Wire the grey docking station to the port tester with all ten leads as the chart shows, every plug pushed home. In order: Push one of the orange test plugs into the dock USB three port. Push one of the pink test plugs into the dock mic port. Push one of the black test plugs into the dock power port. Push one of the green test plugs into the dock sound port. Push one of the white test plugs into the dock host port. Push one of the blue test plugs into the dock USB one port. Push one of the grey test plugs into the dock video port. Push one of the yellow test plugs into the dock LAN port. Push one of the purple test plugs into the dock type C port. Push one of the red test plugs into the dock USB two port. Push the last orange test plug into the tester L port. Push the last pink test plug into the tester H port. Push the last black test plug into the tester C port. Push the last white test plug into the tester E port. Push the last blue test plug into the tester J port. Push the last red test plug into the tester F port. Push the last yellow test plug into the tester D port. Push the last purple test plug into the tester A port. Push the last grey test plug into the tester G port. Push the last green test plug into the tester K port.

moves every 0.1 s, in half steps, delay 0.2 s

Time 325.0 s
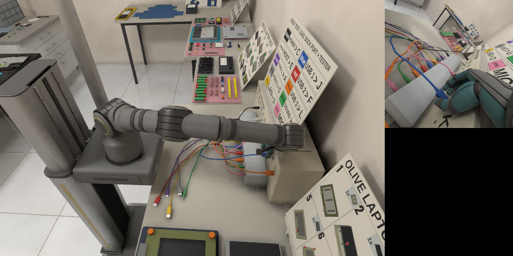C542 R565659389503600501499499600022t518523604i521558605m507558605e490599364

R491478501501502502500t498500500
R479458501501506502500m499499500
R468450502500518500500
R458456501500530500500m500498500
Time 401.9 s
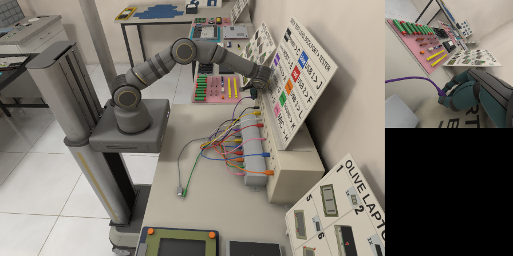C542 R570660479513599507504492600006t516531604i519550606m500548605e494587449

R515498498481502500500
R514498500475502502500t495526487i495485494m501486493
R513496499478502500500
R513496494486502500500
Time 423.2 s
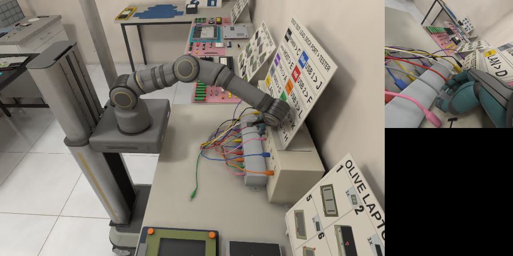C542 R566660419504600502509498600020t517523605i522556606m507555605e499594427

Rt497499500m499504500
R500498500t497504500i499496500m499498500e500502507
R491478501498504501500t499504499i499497499m499499500e495482515
R479458501498508501500t500513497i499493498m499494499e485458521
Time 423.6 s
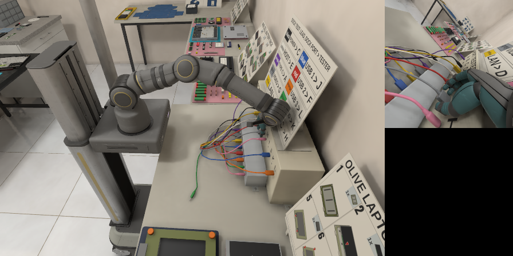C542 R566660419504600502509498600027t514519605i521559606m506558605e499594427

R466448503500520500500t502522493i498489497m500490497e470432531
R456456502500534500500t500499501i500500501m500499501
R446466497500542500500t500498501i500501501m500500501
R436474489500546500500t499490504i501504502m500503502
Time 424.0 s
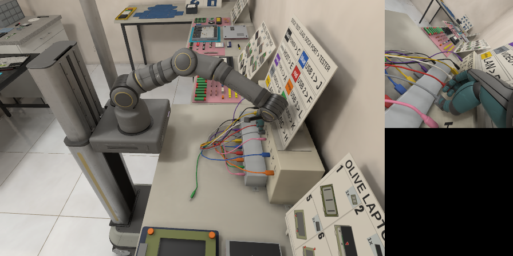C542 R564655419504600501513498599008t514531602i519552604m505553604e496588430

R436484477501546502500
R440494469501548502500t499496501
R444502460499548503500
R443508451499548503500
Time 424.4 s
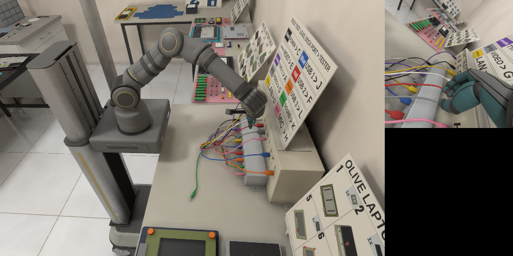C542 R552650417505600501542497591016t513526605i520554606m505554605e485571436

R439508449498546501500e461466501
R437510446498546501500
R437508446498546501500
R437508446498548501500
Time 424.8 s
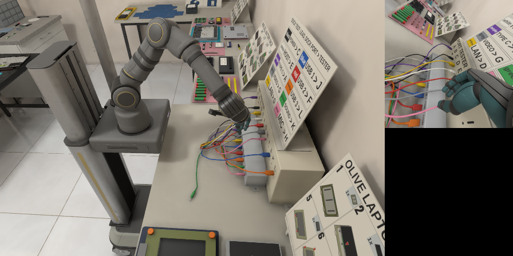C542 R544651410504600500564498577017t513524605i520554606m505554605e479566436

R437508446500548500500
R438510447500546500500
R438510444499546503500
R439510446499546503500
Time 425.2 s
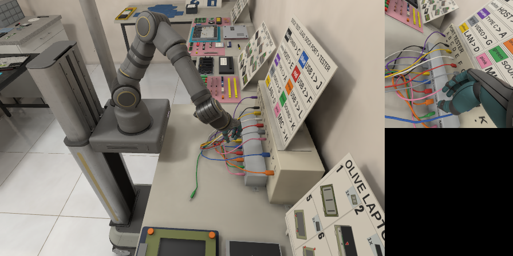C542 R532652401504600498583498556017t512524605i520554606m505554605e472561435

R442510450499548503500
R445512455498548501500e468486494
R451514457498548501500e473490498
R456518461498548501500
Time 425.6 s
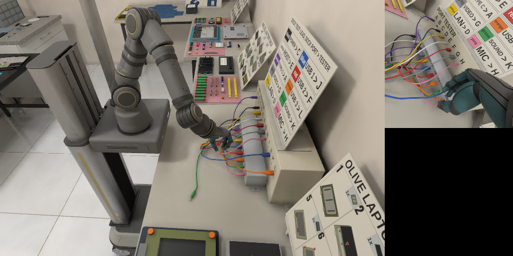C542 R522654392502600497595499531017t512524605i520554606m505554605e465557433

R460520464500548500500
R460526464500546500500
R450542456500546500500
R439562446499546503500
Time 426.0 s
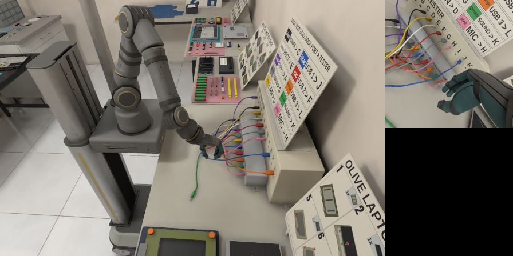C542 R514657385501600496600499503017t512524605i520554606m505554605e461556432

R436580444499548503500
R442590450499546503500
R455588460498544501500
R466578469498538501500
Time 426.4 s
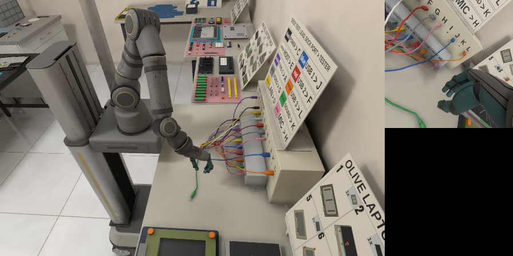C542 R504666377499600497597500475017t512524605i520554606m505554605e468559430

R479550482498526501500
R490524492
hold
hold
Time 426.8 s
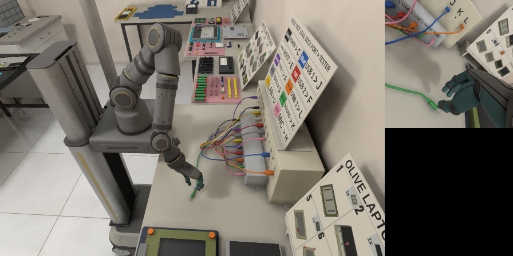C542 R497680371498600496589500454017t512524605i520554606m505554605e482569426

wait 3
R503498501
hold
hold
R502500499
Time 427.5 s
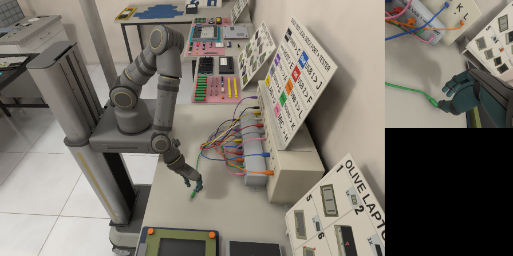C542 R497681371498600496588500452017t512524605i520554606m505554605e483570426

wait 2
R501522497499496498500
R501544497497494499500
R500560496
R499558498
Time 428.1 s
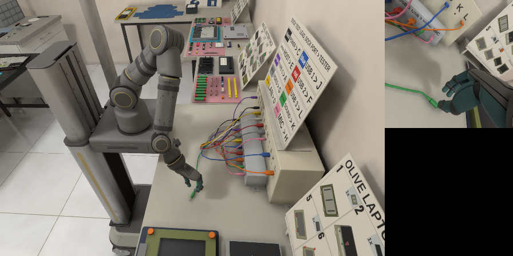C542 R497681371498600496588500453017t512524605i520554606m505554605e483571426

R500540500500498500500
hold
hold
Rt500504500i500497500m500497500
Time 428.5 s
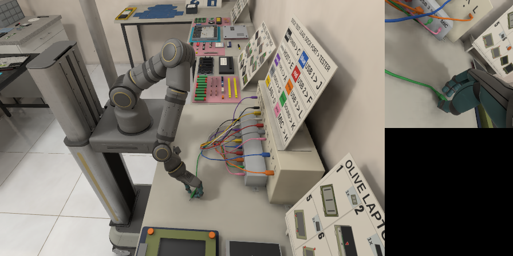C542 R497691370498600495589500455017t512524605i520554606m505554605e491580423

R500504500t500506500i500494500m500495500
Rm500495500
Rt500506500i500493500m500495500
Rt500502500i500493500m500499500
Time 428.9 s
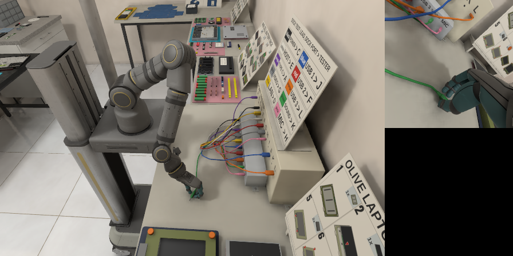C542 R497691370499600495589499455012t512527605i520552606m505551606e491581423

Ri500494499m500498499
Rt501509497i499495497m500495497
Rt502516494i498492496m500492496
Rt503521491i497490495m499490495
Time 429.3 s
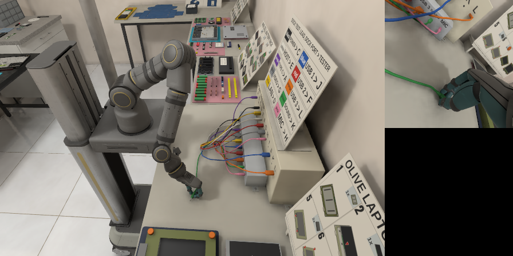C542 R497691370499600495589499455007t512528605i521548607m505549606e491580423

Rt503520492m499491496
Rm499490496
hold
hold
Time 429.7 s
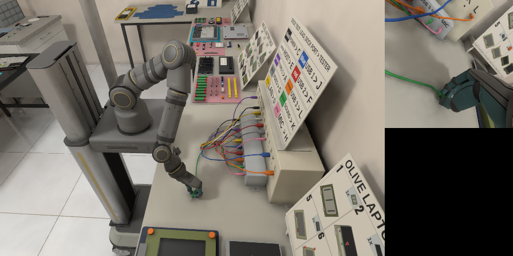C542 R497691370499600495589499455005t512530604i520547606m505548605e491581423

R499478498
R499452498
R507426500
R512420504500498500500
R518430513500488500500
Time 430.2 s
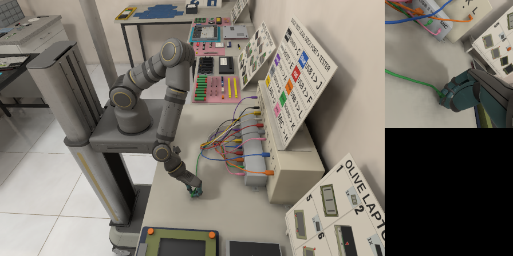C542 R497688370498600495589499455005t512530604i520547605m505548605e489578424

R520446520500476500500
R524460527500464500500
R531466530500458500500
R536468534501456502500
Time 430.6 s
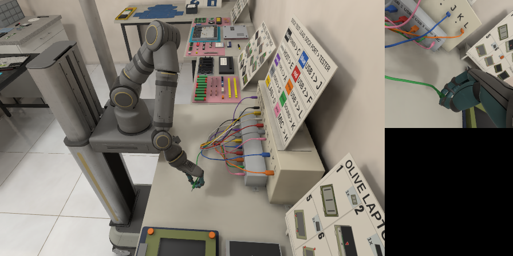C542 R500676372499600495592499460005t512530604i520547605m505548605e479566428

R539470535501456502500
R542470535500454500500
R542470535500454500500
R542468535500454500500
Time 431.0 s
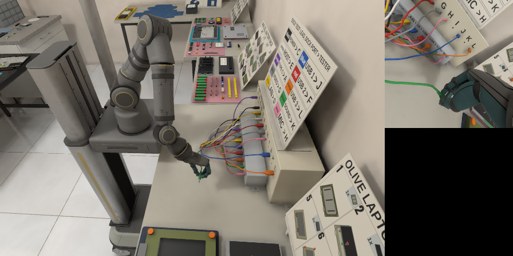C542 R506670378499600494599500488005t512530604i520547605m505548605e473562430

R543468537500454500500
R542468535502454499500
R543470537503454501500
R542470535501456502500
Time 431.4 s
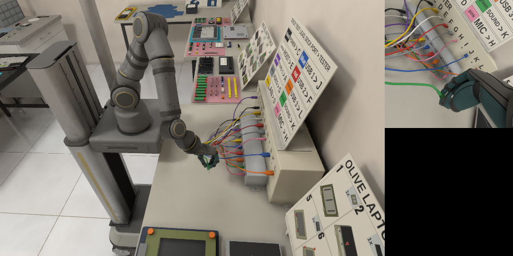C542 R513664385501600494599500516005t512530604i520547605m505548605e471560431

R542470535500456500500
R542470535500454500500
R542470535502454499500
R539472532500458500500
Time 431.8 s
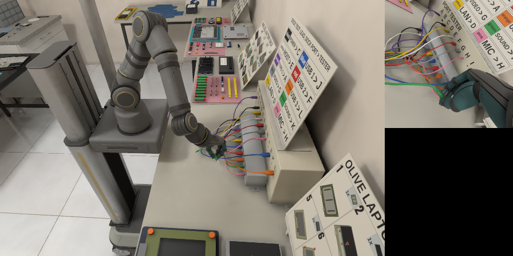C542 R520660390502600495592500538005t512530604i520547605m505548605e471560432

R536474530500464500500
R523482521500476500500
hold
hold
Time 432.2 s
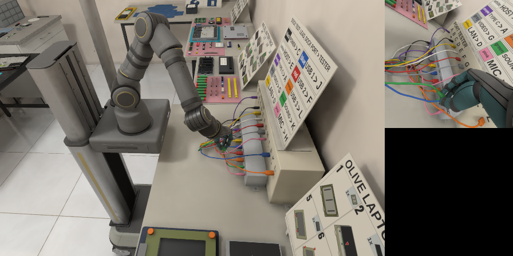C542 R526655396503600495580500561005t512530604i520547605m505548605e472561433

hold
hold
Ri499491497m499491495 B500496500
B500486500
B500471500
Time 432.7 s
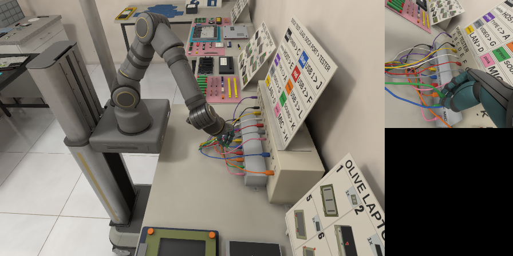C542 R528654397504600496576500565005t512530604i520547605m505548605e473562433

B501457500
B501446500
B501440500
B501439500
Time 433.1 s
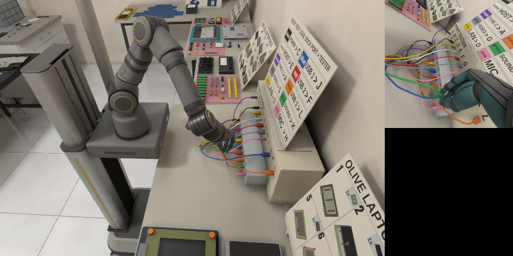C542 R527654387504600496576500565005t513530604i521547606m505547605e472562422

B501443500
B500452500
R501500502500498500500 B500465499
B500480499
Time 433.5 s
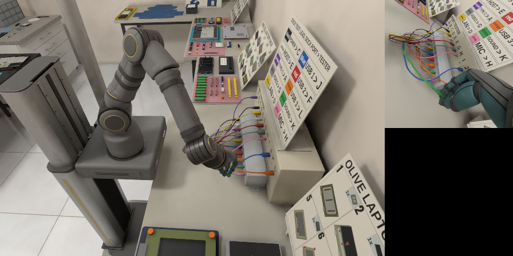C542 R526654362504600496576500565005t513530604i521548606m505547605e470561398

hold
hold
R501498502
hold
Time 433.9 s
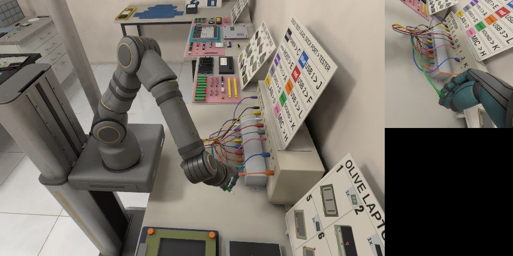C542 R525654352504600496576500565005t513530604i521548606m505547605e470562388

hold
R500500500
hold
hold
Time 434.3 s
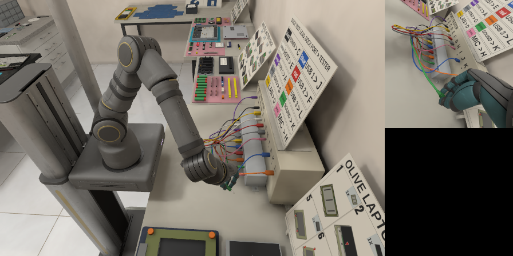C542 R525654353504600496576500565005t513530604i521548606m505547605e470562388

hold
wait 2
R514500515500488500500t501520492i497489496m500492496
R527500530500474500500
R538502545500462500500
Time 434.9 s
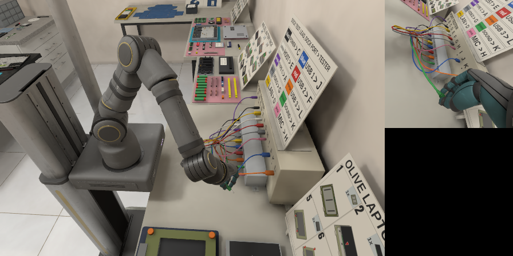C542 R525654353504600496576500565005t513530604i521548606m505547605e470562388

R543502549500458500500
R544502550500458500500
R545502552500458500500
R545502552501458502500
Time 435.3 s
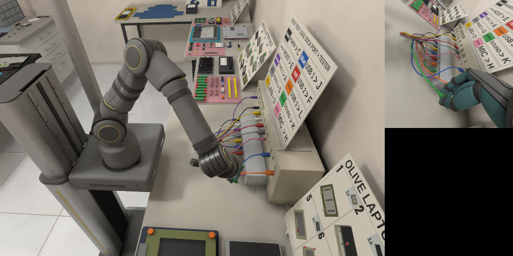C542 R531654360504600497560500580005t513530604i520548606m506547605e473564389

R545502552501458502500
R544502550500458500500
R543502549502458499500
R541502545502458499500e536536508
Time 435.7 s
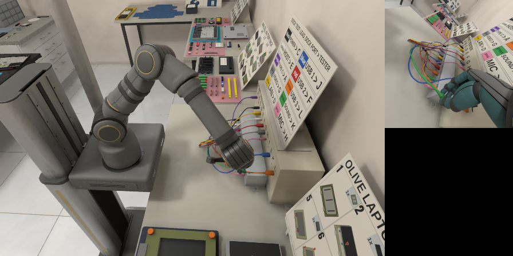C542 R539654369504600498538501592005t513530604i520548606m506548605e479568390

R538504537502460499500
R542510532500468500500
R547516525500480500500
R552524514500490500500
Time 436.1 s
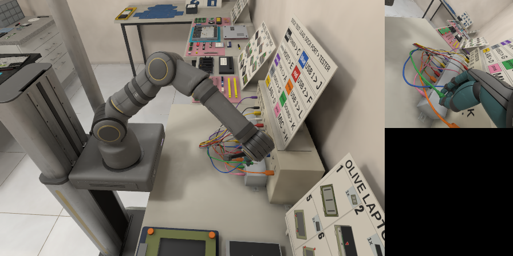C542 R546655377505600499514500599005t513530604i520548606m506548605e484574392

R549526506
R534520502
R518510498
hold
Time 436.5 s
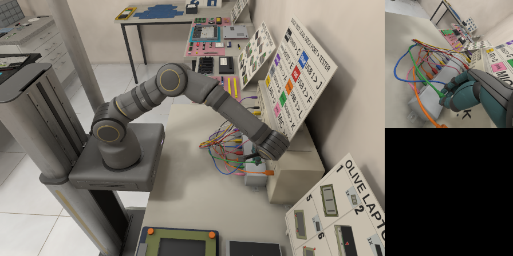C542 R554659380504600499508500600005t513530604i520548606m506548605e490582390

hold
hold
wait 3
R499498498
hold
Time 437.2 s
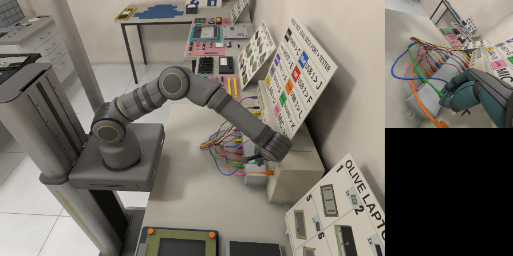C542 R556660380505600499508500600005t513530604i520547606m506548605e492584390

hold
R503500498
R509502499501502497500
R513502499
R515500498
R518500495500498500500
R519500497499496498500
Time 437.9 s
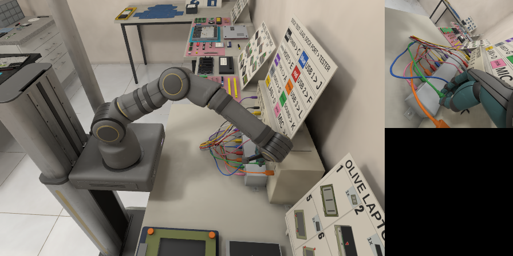C542 R557660379506600500509500600005t513530604i520548606m506548605e492584389

R515502498
hold
hold
hold
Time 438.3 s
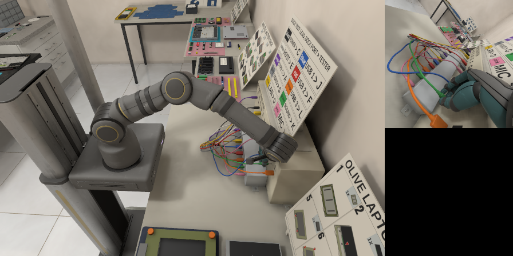C542 R560660379506600499507500600005t513531604i520548606m506548605e493587388

R505500497t502523490i497488495m499490496
R510498496t503528486i497485493m498488494
R513500494501498497500i497484493m498487494
R516500495501496497500t502528486m499486493
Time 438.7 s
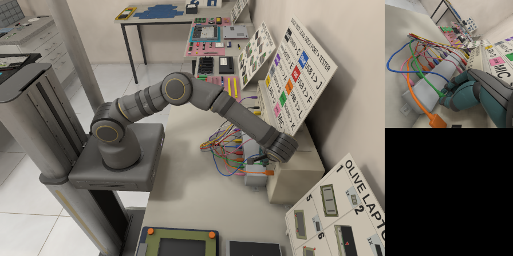C542 R560660379507600499507500600004t513531604i520548606m506548605e493587388

R514502496501496497500i494485493m500487493
R514502496500496496500
R514502496500496496500
R518502495
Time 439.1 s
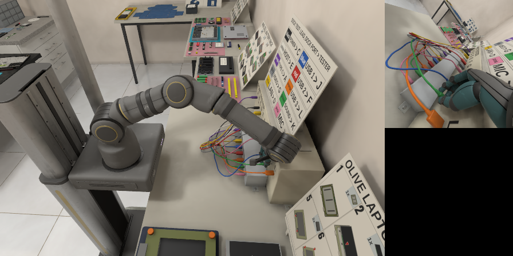C542 R562660379508600500505500600004t515531604i526547606m507548605e494589387

R521502496
R521502496t500528486i491486494m500486492
R518502495
hold
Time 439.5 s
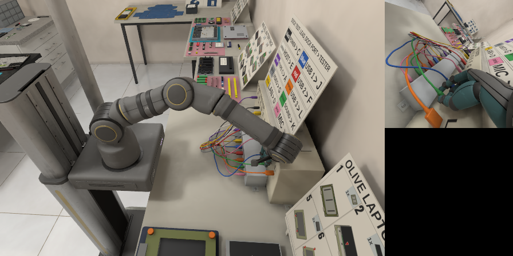C542 R563660379509600500503500600004t518532604i525549606m504548606e495591386

Ri494482492
R511502495
hold
R510502496t498525487i502480492m500484492
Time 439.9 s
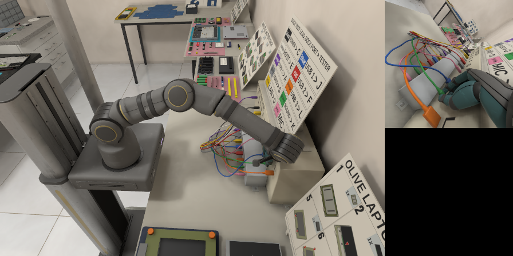C542 R563660379509600500503500600003t518534604i516550606m504549606e495591385

R503500498499508503500
R496500500500512507500t498519491i501482492m499488494
Rt498507498i497495498m496495498
R493500500500506504500t499501500i496501500m496501500
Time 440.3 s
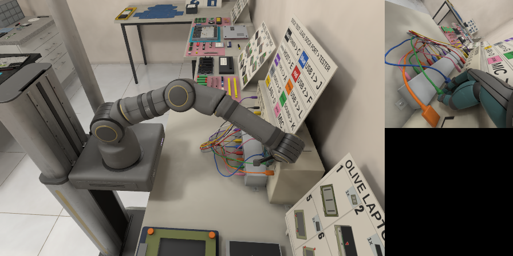C542 R564660379508600500504500600003t519532604i520549606m509549606e495591385

R497500499t501500499i498503500m499502500
Rt501500499i498503500m499502500
Rt501499499i498503499m500502499
Rt499495500i501504500m500504500
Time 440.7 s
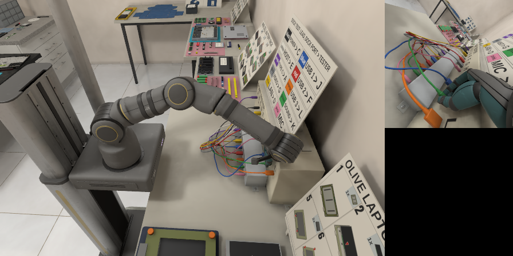C542 R563660379506600500508500600008t517530604i514551606m504551606e495590386

Rt497494501i503503500m501503500
Rt496495501i504502500
Ri503500500
R499496498t498497500i503502500m501502500
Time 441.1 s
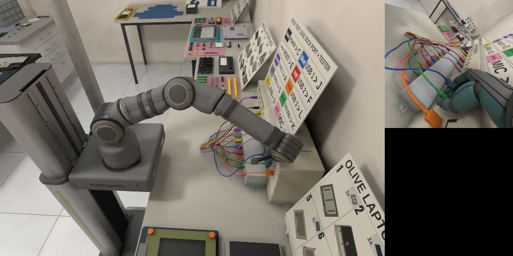C542 R563660379506600500508500600016t516526604i516554606m504554606e495590386

R492474498t499492500i503507500m501508500
R479446501t499492500i502508500m500509500e482464516
R459420507
R440410514500502500500t500500499i500500499m500500499
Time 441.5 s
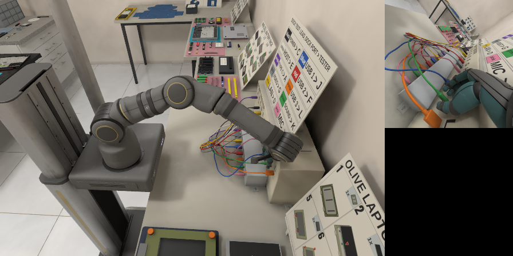C542 R562658379506600500508500600026t513520605i519559606m505559606e494589386

R433422529500510500500t500496500i500504500m500503500
R434442545501522502500t500490500i500509500m500509500
R435464565500532504500i500510500m500510500
R434478583502538506500
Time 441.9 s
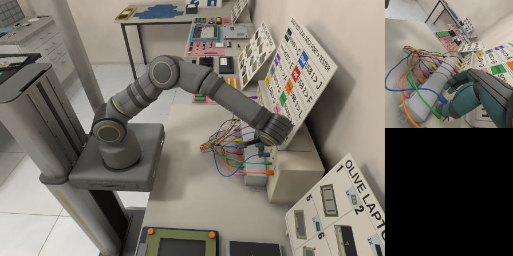C542 R553644382507600499511500599035t513516604i520563605m505564605e486576391

R431484592503542505500
R430484595502544503500
R430484595502544503500
R430484595502544503500
